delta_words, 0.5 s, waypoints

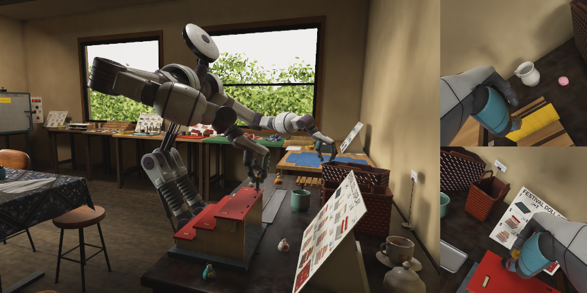R 142 277 1035, 5 100 -3, 94 -6 -34, 0, tips 23 44 153, 25 72 154, 9 56 78. L 643 328 1698, 6 100 -3, -93 7 35, 24, tips 21 -36 153, 30 -80 155, 6 -81 154. Base. Camera 496, 0 15 99, 100 -1 0

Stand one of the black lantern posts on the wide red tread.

R right 1 down 8 near 1t501506499i500494498m500500500 L right 0 tipaway 0 open 1t500500500i500500500
